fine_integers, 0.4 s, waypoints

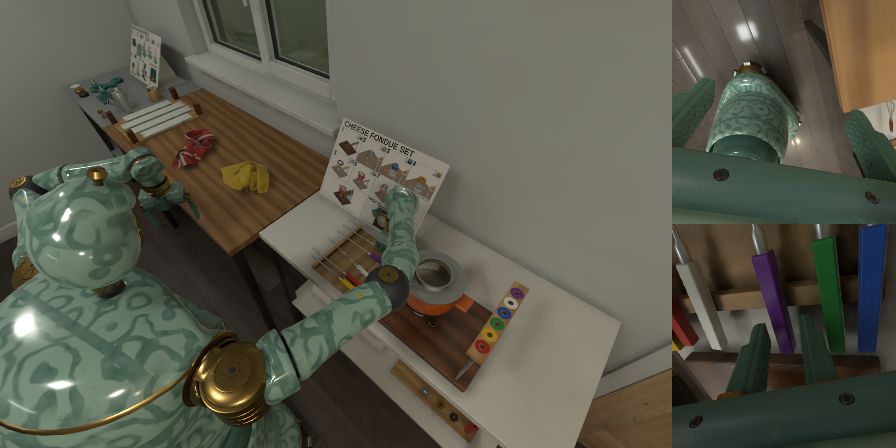R 601 -339 39, -29 1 -96, 91 -29 -28, 25. L 417 297 138, -1 -1 -100, 65 -76 0, 110. Base. Camera 59 -458 824, 59 31 -75, 43 -90 -4
60112,-33866,3868,-23636,-17443,3463,2508,41739,29736,13803,29441,10860,-185,11000,0,0,0

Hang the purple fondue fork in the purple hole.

59824,-33810,2880,-23638,-17441,3441,2508,41725,29750,13813,29441,10859,-178,11000,20,0,0
